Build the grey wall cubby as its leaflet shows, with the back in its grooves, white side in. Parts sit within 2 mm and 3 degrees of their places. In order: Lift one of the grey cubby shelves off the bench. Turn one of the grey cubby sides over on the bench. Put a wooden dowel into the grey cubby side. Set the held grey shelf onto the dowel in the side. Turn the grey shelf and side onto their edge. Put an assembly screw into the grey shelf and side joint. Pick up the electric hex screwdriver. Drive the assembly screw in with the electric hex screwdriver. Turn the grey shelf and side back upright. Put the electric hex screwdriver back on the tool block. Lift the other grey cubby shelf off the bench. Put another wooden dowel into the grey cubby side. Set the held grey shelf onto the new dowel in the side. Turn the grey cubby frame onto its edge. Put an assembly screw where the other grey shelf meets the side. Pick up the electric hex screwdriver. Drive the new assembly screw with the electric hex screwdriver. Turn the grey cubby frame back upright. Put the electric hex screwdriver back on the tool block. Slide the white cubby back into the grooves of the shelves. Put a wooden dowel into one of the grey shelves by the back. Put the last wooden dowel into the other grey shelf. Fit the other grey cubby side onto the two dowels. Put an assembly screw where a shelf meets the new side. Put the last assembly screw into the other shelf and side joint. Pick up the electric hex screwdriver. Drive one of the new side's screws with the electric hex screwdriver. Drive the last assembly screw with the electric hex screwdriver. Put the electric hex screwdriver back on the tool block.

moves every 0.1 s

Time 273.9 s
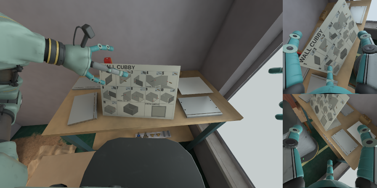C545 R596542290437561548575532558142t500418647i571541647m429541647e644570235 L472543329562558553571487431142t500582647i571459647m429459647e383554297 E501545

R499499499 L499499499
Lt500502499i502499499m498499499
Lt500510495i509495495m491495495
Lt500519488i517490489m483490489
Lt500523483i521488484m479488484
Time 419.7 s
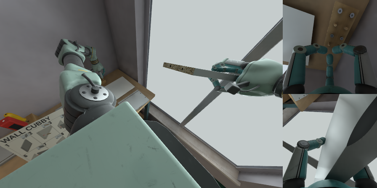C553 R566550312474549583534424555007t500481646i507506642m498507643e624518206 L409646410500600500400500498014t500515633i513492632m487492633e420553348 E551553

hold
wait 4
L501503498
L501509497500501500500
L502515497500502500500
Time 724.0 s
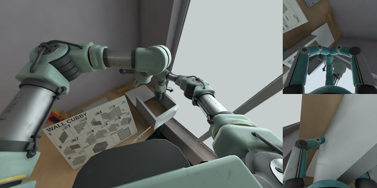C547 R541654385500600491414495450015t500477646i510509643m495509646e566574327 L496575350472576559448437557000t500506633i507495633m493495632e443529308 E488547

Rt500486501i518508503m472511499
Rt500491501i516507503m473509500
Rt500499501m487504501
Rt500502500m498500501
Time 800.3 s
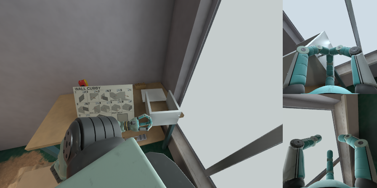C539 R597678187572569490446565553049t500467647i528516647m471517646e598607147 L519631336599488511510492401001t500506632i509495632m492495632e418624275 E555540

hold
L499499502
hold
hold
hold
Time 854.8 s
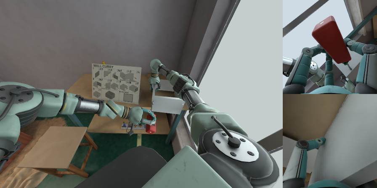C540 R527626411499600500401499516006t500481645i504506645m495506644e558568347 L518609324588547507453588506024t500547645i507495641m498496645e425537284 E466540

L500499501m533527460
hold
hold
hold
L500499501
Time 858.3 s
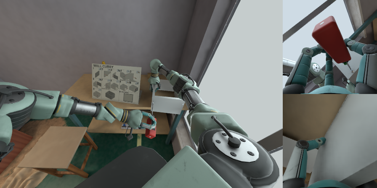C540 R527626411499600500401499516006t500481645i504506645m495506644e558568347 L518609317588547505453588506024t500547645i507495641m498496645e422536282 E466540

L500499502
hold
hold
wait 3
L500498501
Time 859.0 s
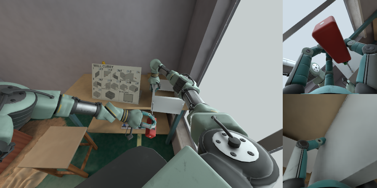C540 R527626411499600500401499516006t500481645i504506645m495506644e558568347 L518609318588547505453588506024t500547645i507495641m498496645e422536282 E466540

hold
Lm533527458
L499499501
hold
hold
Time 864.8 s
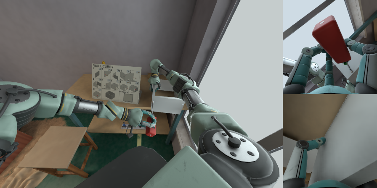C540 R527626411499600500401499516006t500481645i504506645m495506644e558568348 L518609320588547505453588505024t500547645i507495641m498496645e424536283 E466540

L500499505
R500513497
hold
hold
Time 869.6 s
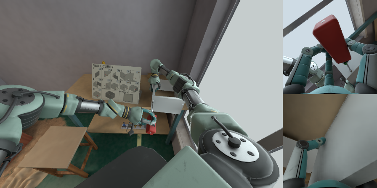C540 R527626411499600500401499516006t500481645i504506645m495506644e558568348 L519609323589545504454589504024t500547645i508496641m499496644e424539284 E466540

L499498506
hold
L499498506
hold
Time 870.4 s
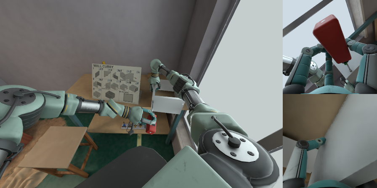C540 R527626411499600500401499516006t500481645i504506645m495506644e558568348 L519609324589545504455589504024t500547645i508496641m500496644e425539284 E466540

L499498506
hold
L499498506
hold
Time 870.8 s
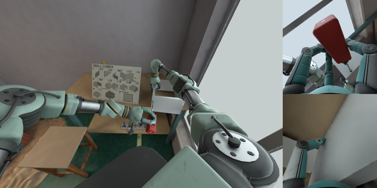C540 R527626411499600500401498516006t500481645i504506645m495506644e558568348 L519609324589545504455589504024t500547645i508496641m500496644e425539284 E466540

hold
hold
hold
hold
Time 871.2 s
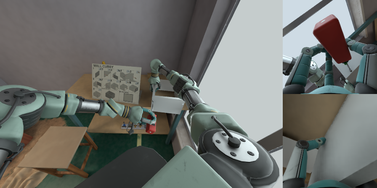C540 R527626411498600500401498516006t500481645i504506645m495506644e558568348 L519609324589545504455589504024t500548645i508496641m500496644e425540284 E466540

hold
hold
hold
hold
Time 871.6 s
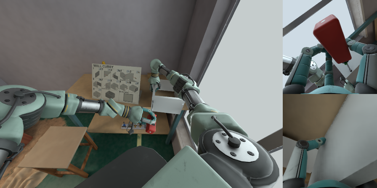C540 R527626411498600500401498516006t500481645i504506645m495506644e558568348 L519609324589545504455589504024t500548645i508496641m500496644e425540284 E466540

L500499504502500503500
hold
hold
L499498504
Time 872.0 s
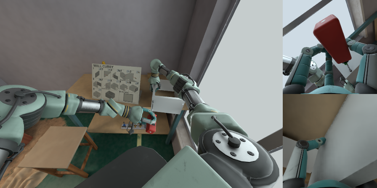C540 R527626411498600500401498516006t500481645i504506645m495506644e558568348 L519609324589545504455589504024t500548645i508496641m500496644e425540284 E466540

hold
hold
hold
hold
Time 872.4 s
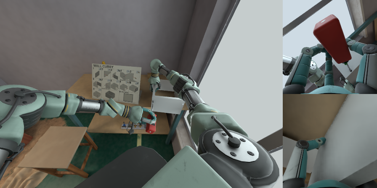C540 R527626411498600500401498516006t500481645i504506645m495506644e558568348 L519609325589545504454589504024t500548645i508496641m500496644e425539284 E466540

hold
hold
hold
hold
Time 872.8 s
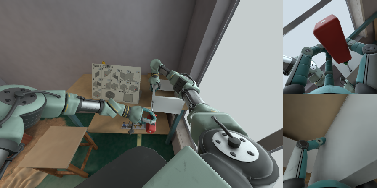C540 R527626411498600500401498516006t500481645i504506645m495506644e558568348 L519609325589545504454589504024t500548645i508496641m500496644e425539284 E466540

hold
hold
hold
hold
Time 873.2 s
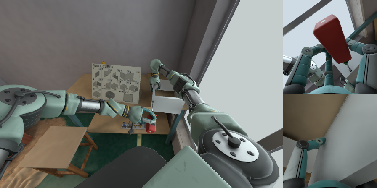C540 R527626411498600500401498516006t500481645i504506645m495506644e558568348 L519609325589545504454589504024t500548645i508496641m500496644e425539284 E466540

hold
hold
hold
hold
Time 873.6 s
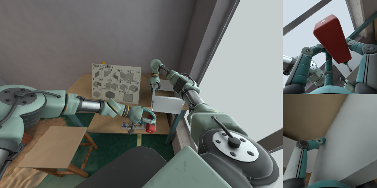C540 R527626411498600500401498516006t500481645i504506645m495506644e558568348 L519609325589545504454589504024t500548645i508496641m500496644e425539284 E466540

hold
hold
hold
R499513497500501498500
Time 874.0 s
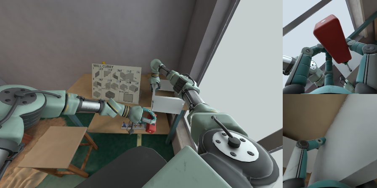C540 R527626411498600500401498516006t500481645i504506645m495506644e558568348 L519609325589545504454589504024t500548645i508496641m500496644e425539284 E466540

hold
R499513497499500497500
R499513497499500497500
hold
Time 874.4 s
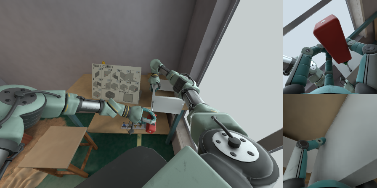C540 R527626411499600500401499517006t500481645i504506645m495506644e558568348 L519609325589545504454589504024t500548645i508496641m500496644e425539284 E466540

R499513497
hold
R499513497
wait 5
L500499504
hold
hold
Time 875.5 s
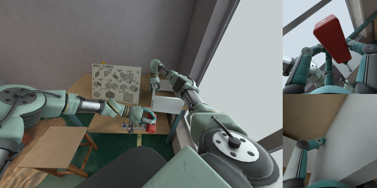C540 R527626411500600500401500517006t500481645i504506645m495506644e558568348 L519609325589546504454589504024t500548645i508496641m500496644e425539284 E466540

R499513496 L499498505
hold
hold
L499498505
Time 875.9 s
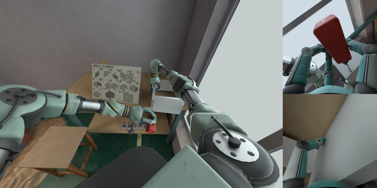C540 R527626411500600500401500517006t500481645i504506645m495506644e558568348 L519609325589545504454589503024t500548645i508496641m500496644e425539284 E466540

L499498506
hold
hold
L499498506
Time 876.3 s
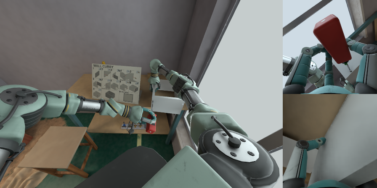C540 R527626411500600500401500517006t500481645i504506645m495506644e558568348 L519609325589545504455589503024t500548645i508496641m500496644e426539284 E466540

Le500500500
L499498507
hold
R499513495 L499498507
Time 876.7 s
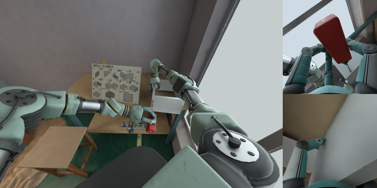C540 R527626411500600500401500517006t500481645i504506645m495506644e558568348 L519609325589545504455589503024t500548645i508496641m500496644e425541284 E466540

Lm538525445
L499498507t500447476
hold
hold
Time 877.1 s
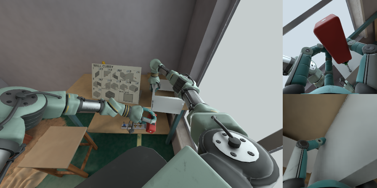C540 R527626411500600500401500517006t500481645i504506645m495506644e558568348 L519609325589545504455589503025t500548645i509496641m500496644e425541284 E466540

L499498507
hold
L499498507
hold
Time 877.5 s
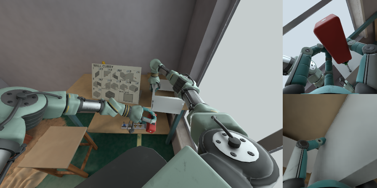C540 R527626411500600500401499517006t500481645i504506645m495506644e558568348 L519609325589545504455589503025t500548645i509496641m500496644e425541284 E466540

hold
L499497507
hold
R498513494 L499498507
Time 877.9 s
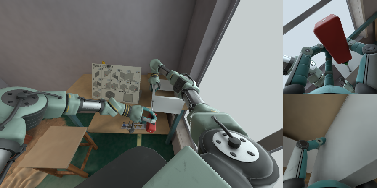C540 R527626411499600500401499517006t500481645i504506645m495506644e558568348 L519609326589545504455589503025t500548645i509496641m500496644e425541284 E466540

hold
L499498507
hold
hold
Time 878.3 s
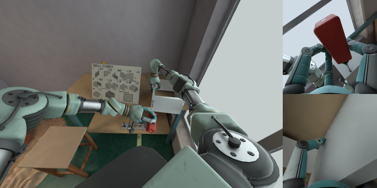C540 R527625411500600500401499517006t500481645i504506645m495506644e558568347 L519609326589545504455589502025t500548645i509496641m500496644e425541284 E466540

L498497507
hold
L498498507
L499498507
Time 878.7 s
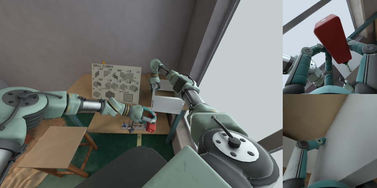C540 R527625411499600500401499517006t500481645i504506645m495506644e558568347 L519608326589545504455589502025t500548645i509496641m500496644e425541284 E466540

L499498507
hold
hold
hold
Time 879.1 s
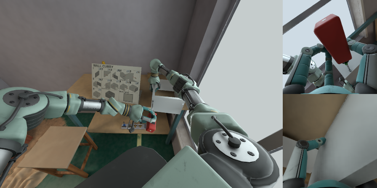C540 R527625411499600500401499517006t500481645i504506645m495506644e558568347 L519609326589545504455589502025t500548645i509496641m500496643e425541284 E466540

R498513494
hold
L499498506
hold
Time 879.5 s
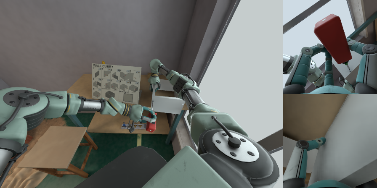C540 R527625411500600500401499517006t500481645i504506645m495506644e558568347 L519609327589544504455589503025t500548646i509496641m500496643e425541284 E466540

hold
R498513493 L499498506
hold
L499498506
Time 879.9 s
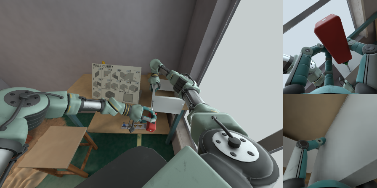C540 R527625410500600500401500517006t500481645i504506645m495506644e558568347 L519609327590544504456590502025t500548646i509496640m500496643e426542284 E466540

hold
hold
L498498506
hold
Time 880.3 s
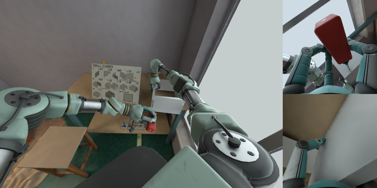C540 R527625410500600500401500517006t500481645i504506645m495506644e559568347 L519609327590544504456590502025t500548646i509496641m501496643e426542284 E466540

R498513493 L499498506
Le504496501
R498513492 L499497507
hold
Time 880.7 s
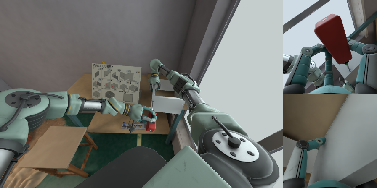C540 R527626410500600500401500517006t500481645i504506645m495506644e559568347 L519609327590544504456590502025t500548646i509496641m501496643e426542284 E466540

L498497507
R498513491i460473443
L499498507
L499498508
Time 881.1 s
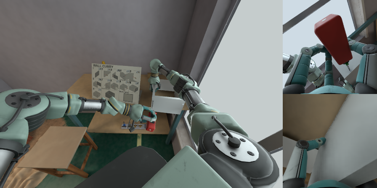C540 R527626410500600500401500516006t500481645i504506645m495506644e559568347 L520609327590544503456590502025t500548645i509494640m501496643e425543284 E466540

R498513491
Lm537526446
R498513490 L498497509
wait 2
R498513490 L498498510
hold
R497513489 L498498511
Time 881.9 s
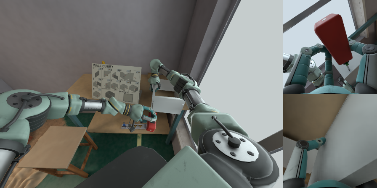C540 R527626410500600500401500516006t500481645i503506645m495506644e559568347 L520609327590543503457590501026t500548645i509495640m501496643e426543284 E466540

hold
L498497512
R497513489
hold
R497513489 L497496513
hold
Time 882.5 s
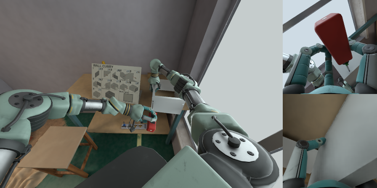C540 R527626409500600500401500516006t500481645i503506645m494506644e559568346 L520609327590543503457590501026t500548645i510495640m502496643e426543284 E466540

R497513489
L497496513
hold
R497513489500501498500
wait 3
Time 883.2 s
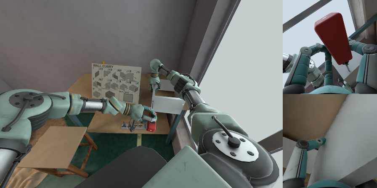C540 R527626409500600500401500516007t500481645i503506645m494506644e560568346 L520609327590544502456590500027t500548645i510495640m502496643e427543284 E466540

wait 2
R498513491 L497497510506500504500
R498513492 L497498507505500504500
R498513494 L497498502504500503500
R498513496 L497499496502500502500
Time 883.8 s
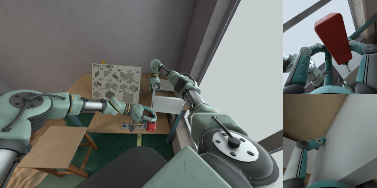C540 R527626409500600500401500516006t500481645i503506645m494506644e559568347 L520609327590543502457590501026t500548645i510495640m502496643e426544284 E466540

R499513497 L497500488501500502500
R499513498 L497501480500500502500
L497501473500501502500
L497501469
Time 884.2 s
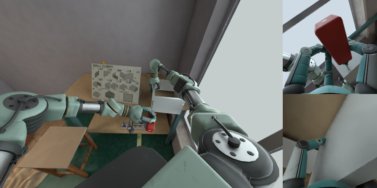C540 R526626409500600500401500517006t500481645i504506645m495506644e559568347 L519609325591542503458591501026t500547645i510494641m501496643e422545283 E466540

L498500476t500449477
hold
hold
L500499499499500501500
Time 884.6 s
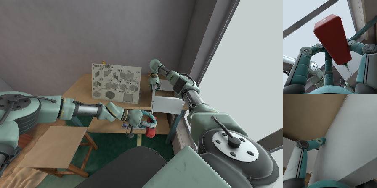C540 R527626410500600500401500517006t500481645i504506645m495506644e558569348 L518609320590543503456590501026t500546645i510494641m502495643e420543283 E466540

hold
hold
R500509498501500498500 L497500498502499498500
R500505496504500498500 L493501495504497496500
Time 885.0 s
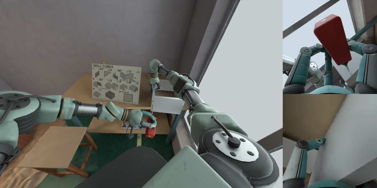C540 R526626410500600500401500517006t500481645i504506645m495506644e558569348 L518610319590544503456590501026t500546645i510494641m502495643e420543283 E466540

R500497494508500497500 L485502489508493490500
R500489494511500497500 L476501485511489486500
R500482498514501496500 L467498480513487481500
R501476505515501497500 L459493477512487479500
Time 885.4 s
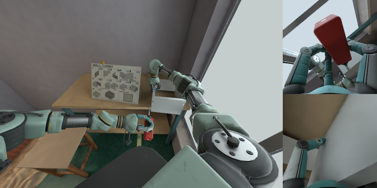C540 R526624408502600507401500516006t500481645i504506646m495506644e565568344 L513610315594532514467594505026t500546645i510494641m502495643e405557273 E466540

R502476515514501497500 L453488476507491481500
R503480525511500497500i460473442 L450483477502495485500
R504484529507500497500 L452479479495502495500
R504486528506500497500 L456476480491507504500
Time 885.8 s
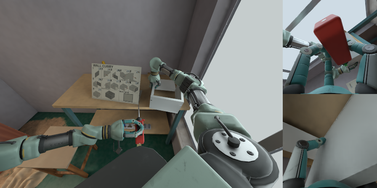C540 R528618415503598519401500517006t500481645i503506645m494506644e565567345 L499606309596515523483598508026t500546645i510494641m502495643e389570259 E466540

R503483519509500497500 L461475483488511514500
R502480508512500496500 L465476487486513521500
R501480499513500496500 L468477492486513525500
R500483495512500497500 L471479496487512526500
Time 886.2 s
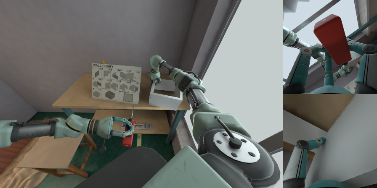C540 R529614419505596527402500518006t500480645i503506645m494505644e565565345 L488600304594532508468595499026t500546645i510494641m502495643e388542260 E466540

R499488494 L475483499490510523500
L480487501492507518500
L487492501495504512500
R499497499
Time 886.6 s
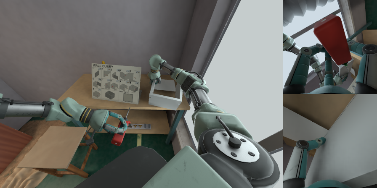C540 R528612419506595532402500518006t500480645i503506645m494505644e568565345 L481596304586551496449586494026t500546645i510494641m502495643e397521263 E466540

hold
hold
hold
hold
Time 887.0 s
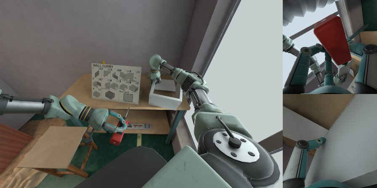C540 R528612419506595532402500518006t500480645i503506645m494505644e568565345 L480596305585553496447584493026t500546645i510494641m502495643e399519263 E466540

hold
hold
L499498498
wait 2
R499497500503498498500
R499497501503497498500 L500498498
R499496503504495497500
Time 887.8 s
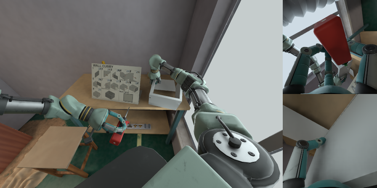C540 R528612419506595532401501517006t500480645i503506645m494505644e568565345 L480596304585553496447584493026t500546645i510494641m502495643e399519263 E466540

R499496505504493497500i461473443
R499496507505492496500
R499496507505492496500m541475446
R498496507505492496500
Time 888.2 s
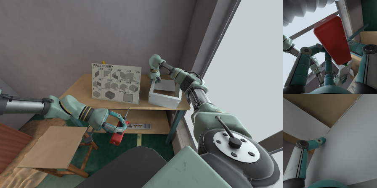C540 R528611421507594534401504511006t500480645i502506645m493505645e567565345 L480596304585553496447584493026t500546645i510494641m502495643e399519263 E466540

R498496507505492497500
R498496506505492498500
R499497504504493498500
R499496502504494499500
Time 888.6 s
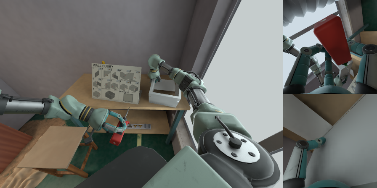C540 R528611423508593537400506505006t500480645i501506645m493504645e565565345 L481596304585553496447584493026t500546645i510494641m502495643e399519263 E466540

R500497500
hold
hold
hold
R499495496504498500500
